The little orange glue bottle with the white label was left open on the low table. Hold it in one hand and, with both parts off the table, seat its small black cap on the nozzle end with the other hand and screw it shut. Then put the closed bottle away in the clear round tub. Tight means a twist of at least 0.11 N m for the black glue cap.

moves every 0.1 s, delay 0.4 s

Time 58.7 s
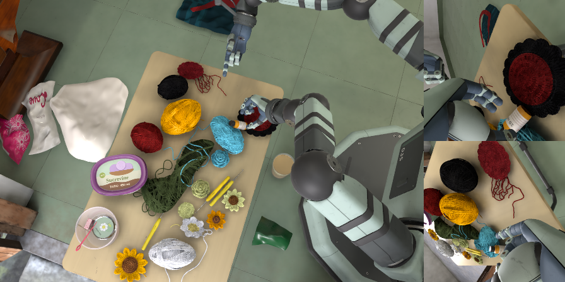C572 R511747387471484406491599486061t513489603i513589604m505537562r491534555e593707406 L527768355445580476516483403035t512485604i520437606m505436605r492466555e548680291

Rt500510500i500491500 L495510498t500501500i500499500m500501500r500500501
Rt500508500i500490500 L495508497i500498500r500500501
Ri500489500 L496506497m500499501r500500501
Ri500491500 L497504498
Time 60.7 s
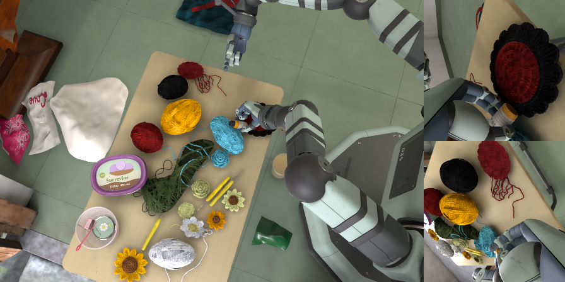C572 R511747387471484406491599486018t513518604i512561605m505537562r492534555e593707406 L523776354445580476516483403020t512480605i520447606m505447606r492466556e546685291

Lt502475490r500500498
Lr500500498
Lr500500498
hold
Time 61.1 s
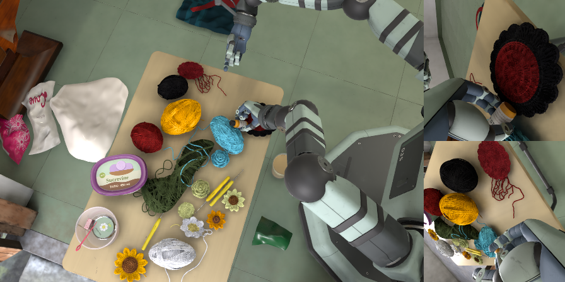C572 R511747387471484406491599486018t513518604i512561605m505537562r492534555e593707406 L523776354445580476516483403016t513475604i520446605m505447605r492466553e546685291

Lr500500498
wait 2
L501490500502502499500r500499498
L503479500505503498500
L503467501509505496500e491483473
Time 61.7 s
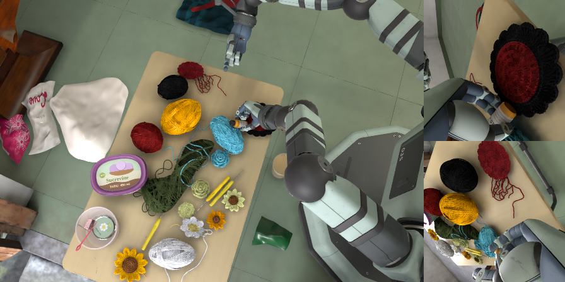C572 R511747387471484406491599486018t513518604i512561605m505537562r492534555e593707406 L523776354445580476516483403016t513475604i520447605m504447605r492466550e546685291

L503462503512507493500e487484462
L500464503517510490500r500499499
L496471504521513488500
L492478505523514487500
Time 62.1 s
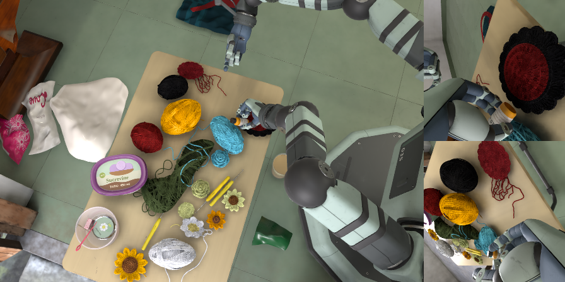C572 R511747387471484406491599486018t513518604i512561605m505537562r492534555e593707406 L524772354445581480514485402016t513475604i520447605m504447605r492466548e545682288

L491483505524514487500
L489486505525514487500
L488488505525515487500
R500499496 L488490506524515487500e489547481
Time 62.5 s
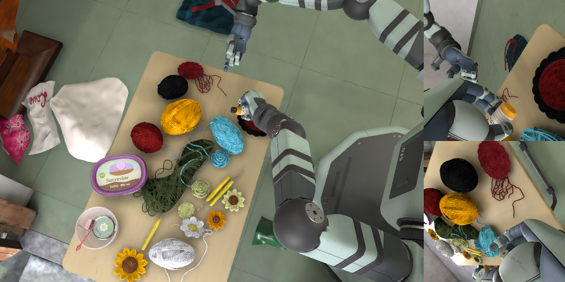C572 R511747387471484406491599486018t513518604i512561605m505537562r492534555e593707406 L523756357458590512497512401016t513475604i520447605m504447605r492465547e538678269

R498498491500500501500 L488491506524515487500
R497497487499499501500 L487492506525514487500
R496497484 L488492507524514487500
R496498482499500501500 L490493507521513488500
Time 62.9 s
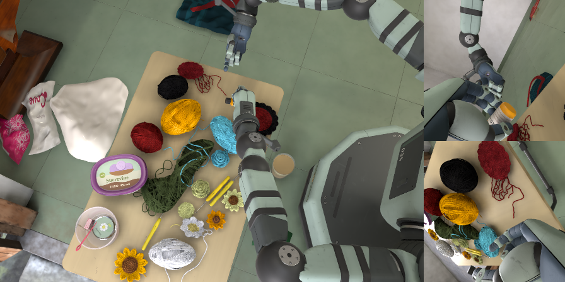C572 R511747387471484406491599486018t513518604i512561605m505537562r492534555e593707406 L520750361482585550483547413016t513475604i520447605m504447605r492464547e531690252

R496497484499500501500 L491494506518511491500
R498497488 L494496504514508493500
R498497490 L496497503510506495500
L499498501506503497500
